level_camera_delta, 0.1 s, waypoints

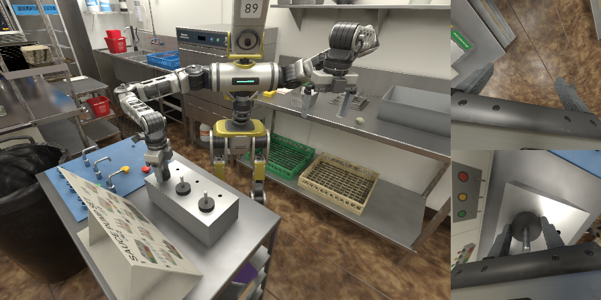R -228 516 619, 0 100 0, 13 0 99, 51. L 301 274 617, 0 100 0, 100 0 5, 110. Base. Camera 646, 0 55 83, 100 0 0

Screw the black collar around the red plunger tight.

R500499500500555500490 L501500500 B500500500
